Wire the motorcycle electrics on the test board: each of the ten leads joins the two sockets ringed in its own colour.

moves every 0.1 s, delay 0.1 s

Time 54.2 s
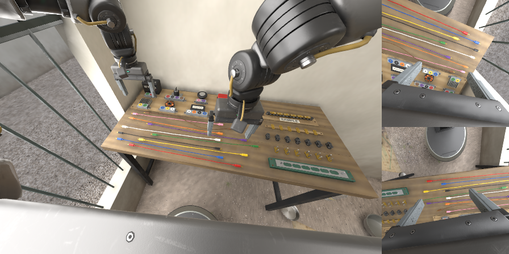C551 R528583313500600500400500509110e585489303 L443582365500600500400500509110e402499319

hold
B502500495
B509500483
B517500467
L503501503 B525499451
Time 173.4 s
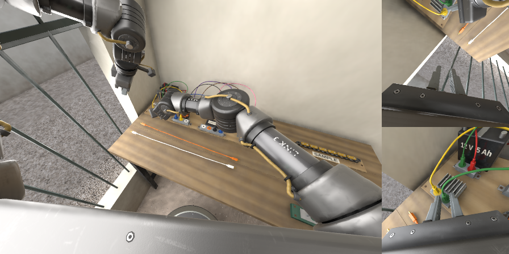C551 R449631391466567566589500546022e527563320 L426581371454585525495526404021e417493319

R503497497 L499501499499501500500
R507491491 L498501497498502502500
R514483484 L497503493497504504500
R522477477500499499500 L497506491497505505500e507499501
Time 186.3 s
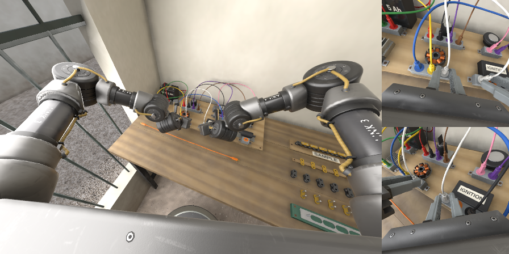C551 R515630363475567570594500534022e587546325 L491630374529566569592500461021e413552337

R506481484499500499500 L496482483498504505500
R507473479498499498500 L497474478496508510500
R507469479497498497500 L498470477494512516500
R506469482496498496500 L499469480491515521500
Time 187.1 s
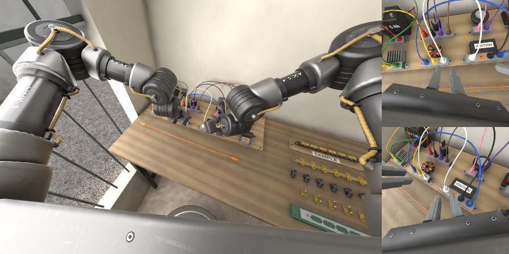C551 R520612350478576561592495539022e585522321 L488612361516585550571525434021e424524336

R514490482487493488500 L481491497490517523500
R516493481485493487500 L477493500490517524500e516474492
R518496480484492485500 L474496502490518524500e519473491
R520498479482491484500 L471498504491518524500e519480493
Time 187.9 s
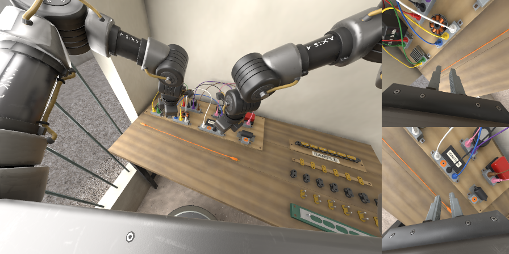C551 R535608335504598520575483564022e582508317 L467609362475593527509530405021e438510331

R523509476479489481500 L460508508491517523500
R522513477479489480500 L458512509491517522500
R520519479478489480500 L456518511492516521500
R518525480478489480500e450520512 L455525512493515520500
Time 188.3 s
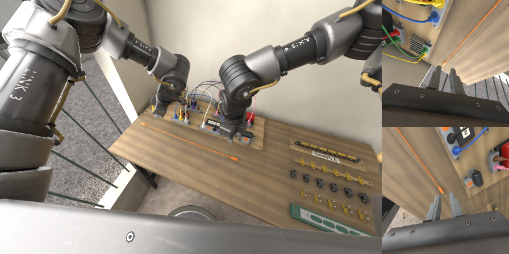C551 R544612325529595495560486579022e570511320 L451613366453585524479516404021e443514332

R516530484480489482500e446524510 L457530512493512516500
R512533488483490484500e446530508 L460532512495509512500
R508531492487493487500e457536507 L468531510497506508500e491531510
R505527495490495490500 L476527508
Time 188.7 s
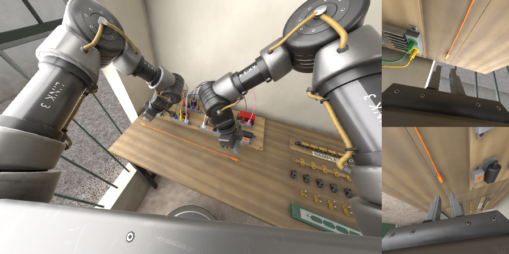C551 R550625319553581477546496589022e550523324 L435625371440576526462502407021e444526336

R502520497494496494500 L484520506500501502500
R501514498496497497500 L491513504
R501508499 L496506501
R501504500500500499500 L498502500
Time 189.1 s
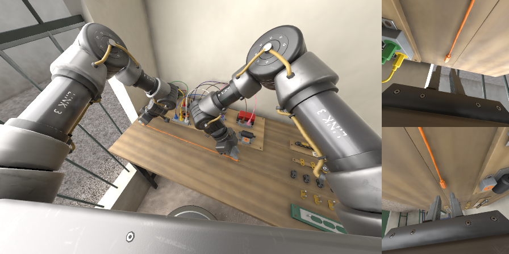C551 R551632318560575472541500591022e544531324 L429633373438574526461500408021e442532337

hold
hold
L500500500
hold
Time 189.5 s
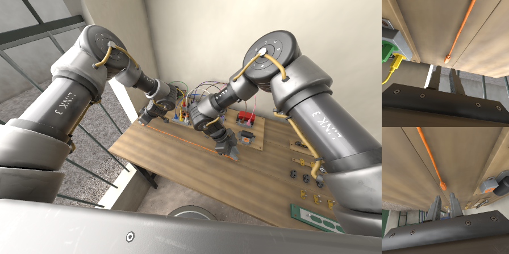C551 R551633318561574473541500591022e543531325 L428633373438574527461500408021e441532338

hold
R500505500 L500505500500501500500
R500511500 L500511501500502500500
R500515500 L500515500
R500514500 L500514500e498514502
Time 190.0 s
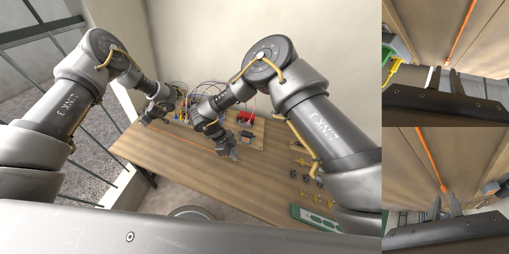C551 R551636318561574472541500591022e543535325 L428636374439574528459500409021e441535338

R500512500 L501511500
R500508500500499500500 L500508500
R500505500 L500505500
R500503499 L500504500
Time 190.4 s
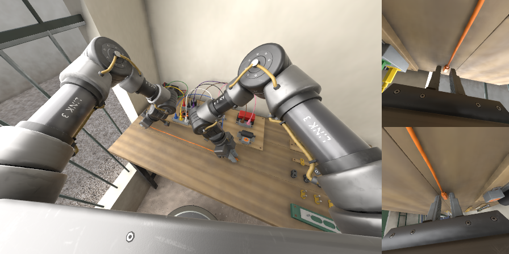C551 R551640318561574473541500591022e542538325 L428640374439574528459500409021e441538338

hold
R500501500
R500501500500500500479 L500501500500501500479
hold
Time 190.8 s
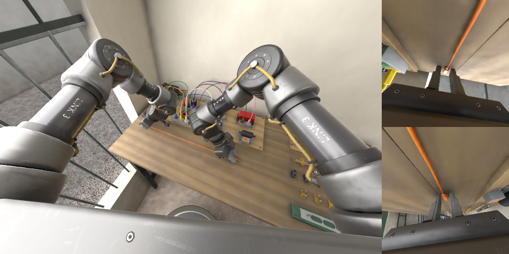C551 R551640318561574473541500591022e542538325 L428640374439574528459500409019e441539339

hold
hold
hold
hold
R500492501 L501492500
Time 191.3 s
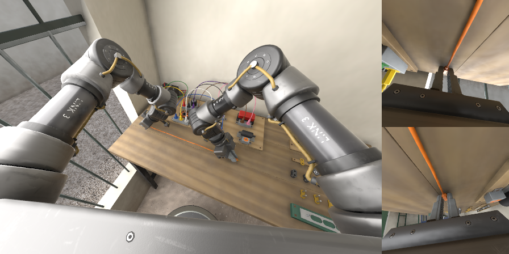C551 R550640318561574473541500591012e542538326 L428640374439574528459500409011e441539339

R499482501500501500500 L502481500500499499500
R500468501500503501500 L504467499500494499500
R502460500500506501500 L507460497499489499500
R509459499501511502500 L513459495499481498500
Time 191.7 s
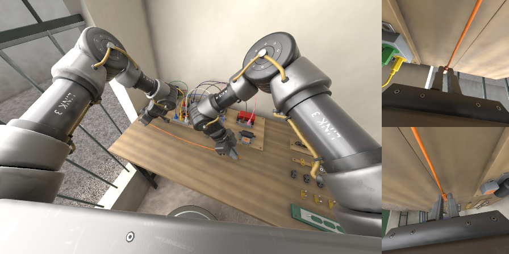C551 R551629319559575471544500590012e546528324 L430629373438575524465501406011e441530337

R516464499502515504500 L518463494499475496500e515480494
R522469499504517506500 L523469493499472493500e519482494
R525472500505517507500 L527473492499472491500e519483493
R525474499506516508500 L530474489500472490500e514484493
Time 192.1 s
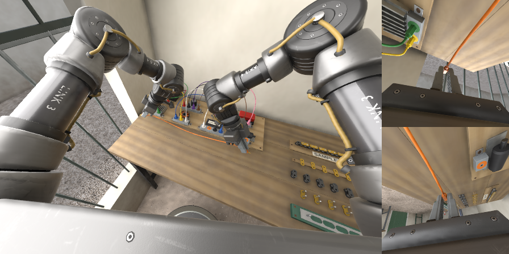C551 R558616318547580463562500578012e564516322 L438616370441580500501501400011e447523334

R524475500507515509500 L532474488501473489500e509482492
R524475501509515509500 L535475487503474487500e501479493
R525476502510515509500 L536476487504474486500e495476492
R524477503512515509500 L537477488506475486500e487476493
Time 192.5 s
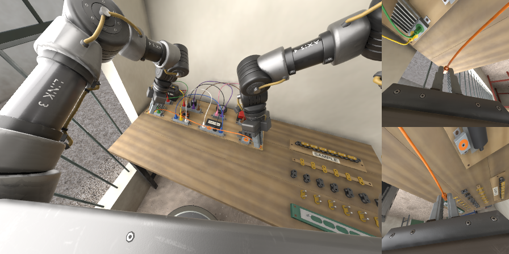C551 R568606319528589465577500563012e589506314 L452606366458589484537501407011e448515332

R524478503513515509500 L537479489507475486500e478480495
R523480504514515508500 L538482490509475486500
R520484505514514508500 L539485491510476486500
R516489508516513508500e545497463 L543489492512478485500
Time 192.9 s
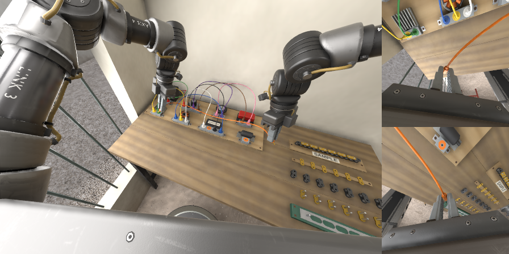C551 R578598321509598481590500544012e611501300 L469598361484598486569501427011e439509330

R512493511518512509500e545507465 L548492492515480485500
R506496515522509509500e543517470 L555496492518484484500
R500498519524506509500 L562498492520489484500
R495499523526503510500 L567499492522494483500
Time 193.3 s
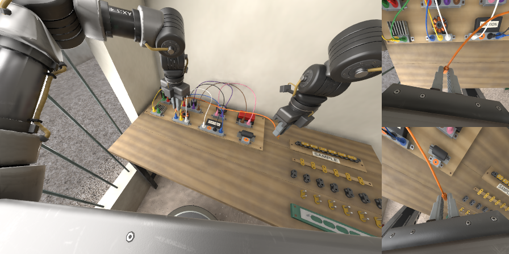C551 R579597327496599511594500534012e628506287 L492596358506599510582501442011e432509331

R492500525527501510500 L567500492524498483500
R490502525528500510500 L560503495525500482500
R488507524529500510500 L551508499525500482500
R485522523528500510500 L539523506524500483500
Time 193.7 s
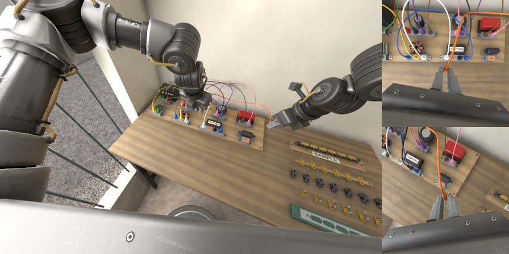C551 R576598336485589543594500533012e638516280 L512597356526589538583500444011e438513332

R484537521526499510500e520557497 L528538511522501485500
R485547517521500508500e517565498 L517548513518501488500
R489547511515500505500e513564497 L508548513514500491500
R493540504509500503500e510553495 L502541509509500494500
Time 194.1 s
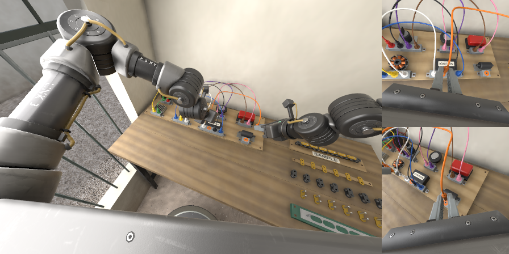C551 R570614342476571566594500533012e644539280 L521613360540571558583499443011e441531337

R496530500505500501500 L499531505505500497500
R497520499503500501500 L499521502
R498513499 L499513501
R500507500 L500507500
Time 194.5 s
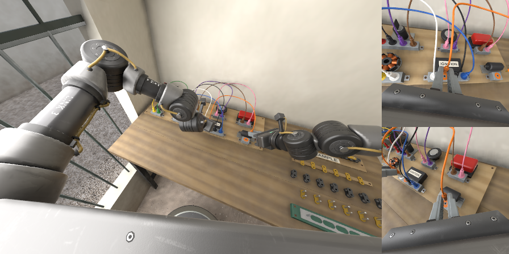C551 R569622343476567570594500533012e646551278 L521622362542567561583499444011e441540339

R500504500 L499504500
hold
hold
hold
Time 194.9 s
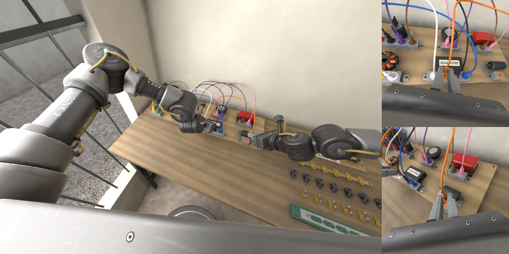C551 R569624343475567570594500533012e646551278 L521623362542567561583500444011e441541339

hold
R496504497 L503503497
R493507495 L504506495501500500500
R494510496 L504509495
R498509499 L501509498
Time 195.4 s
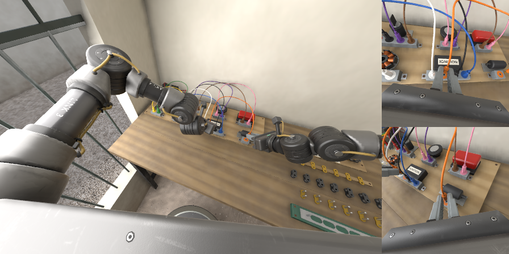C551 R567626342475567570594500533012e645554279 L522626361542567562583500443011e442543339

R500508500 L500508500
R500506499 L500507500
R500506499 L500506500
R500506500 L500506500
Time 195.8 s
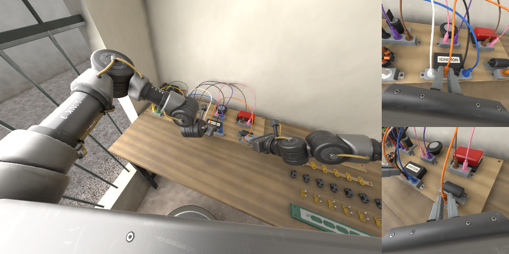C551 R567629342475567570594500533012e645556279 L522628361542567562583500444011e443546339

R500505500
L499503500
hold
hold
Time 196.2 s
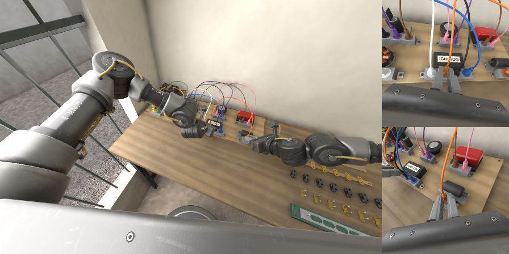C551 R568629342475566571594500533012e646557278 L522629361542566562583500444011e442546339

R500507500 L500506500
R500510500 L500509500
R500512500 L500511500
R500514500 L500513500
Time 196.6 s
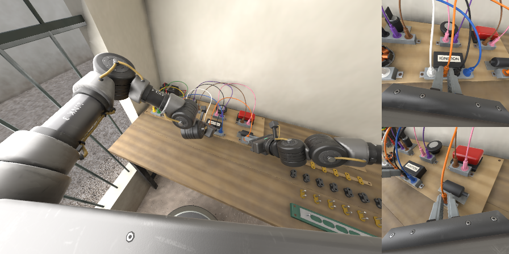C551 R568630342475565571595500533012e646559279 L523630362542565563583500444011e443548340

R500516500 L500513500
R500516500497499499500 L500512500
hold
hold
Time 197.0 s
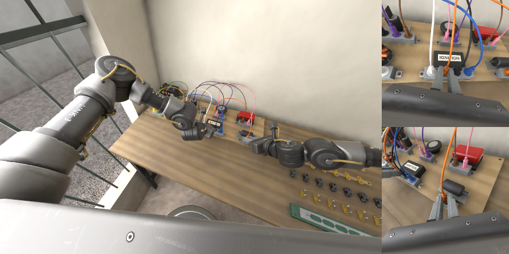C551 R568631343475565572595500532012e646561279 L523631362543564564583500444011e443549340

R500506500 L500505500
R500500500 L500499500
R500499500 L500498500
hold
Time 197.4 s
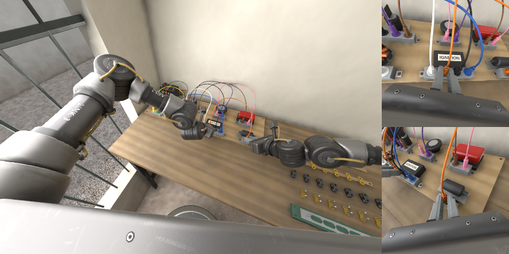C551 R567631341475567570594500533012e645558278 L522630360542567561582500443011e442548339

hold
hold
hold
R500498500500500500510 L500498500500500500510
hold
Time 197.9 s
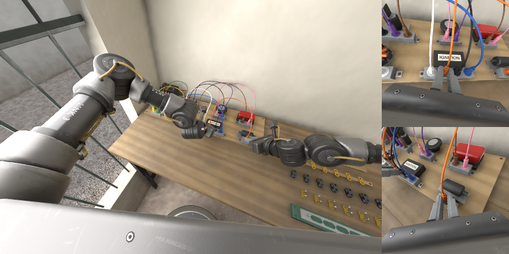C551 R567631341475567570594500533012e645558278 L522631361542567561583500443011e442548339

hold
hold
R500498497 L497498497
R502493493 L494492493
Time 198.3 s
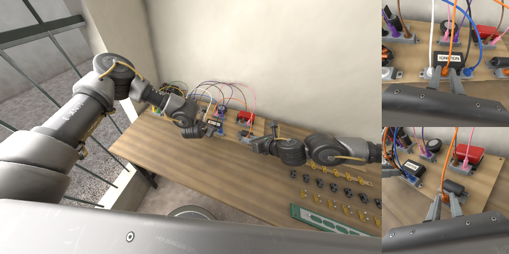C551 R567630342475567570594500533022e646558278 L522630361542567561583500444021e442547339

R504485487499500499500 L491482486
R505477483497500499500e504473496 L488473481e498476498
R503470484494500498500e497458506 L485464478e501466496
R501465488491500497500e488442518 L484454477e504453493
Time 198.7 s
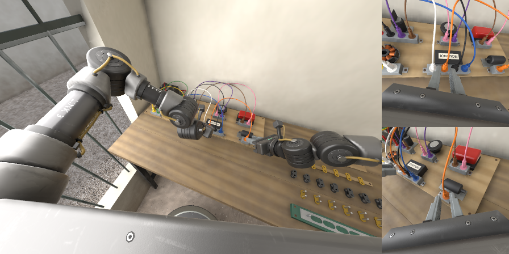C551 R569624336475569568594500533022e647549277 L518622355542567561582500443021e441539339

R497458492487499495500e475425529 L485449478500500500500e506445489
R492451495483500494500e462411531 L487449480e507443485
R489450495481501492539 L489455481500500500539
R486454494481501492500 L491463482
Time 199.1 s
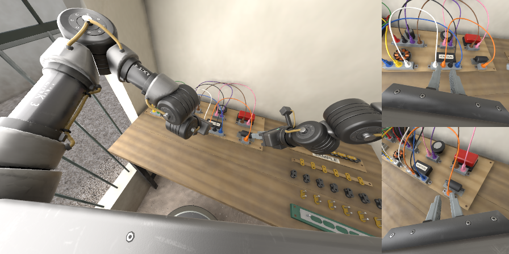C551 R567607333479581554594501534022e635518286 L513603346543566561582500443021e443518333

R486463492483501493500 L491474483
R489474491486501494500 L491483482
R493487492490500496500 L492491484
R495495494494500498500 L494496489
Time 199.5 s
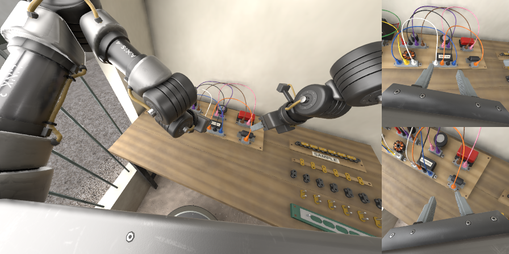C551 R563593330488592536594500533060e623502289 L509593339543566561582500443060e446507329

R498498496497500499500 L496500494
L498500497
R499500500499500500500
L500500499
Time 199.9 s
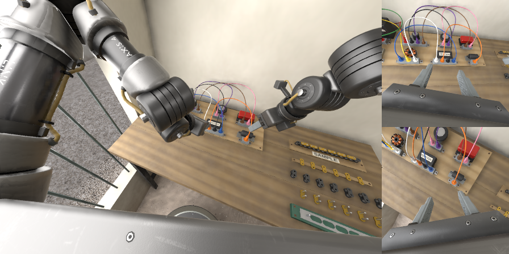C551 R562593329489594533594500533061e622501289 L508592337543567561582500443060e447505327

hold
hold
hold
hold
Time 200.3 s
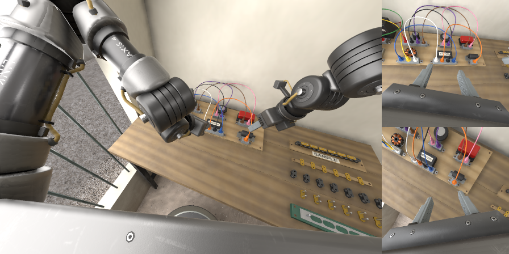C551 R561593329489594532594500533061e622501289 L508593337543567561582500443060e447505327

hold
hold
hold
hold
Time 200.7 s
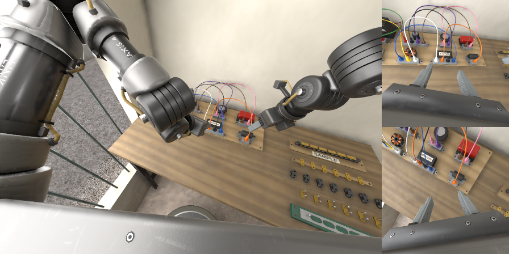C551 R561593329489594532594500533061e622501289 L508593337543567561582500443060e447505328

hold
hold
hold
hold
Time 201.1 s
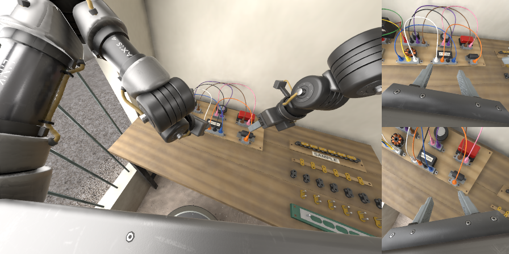C551 R561593329489594532594500533061e622501289 L508593337543567561582500443060e447505328

done
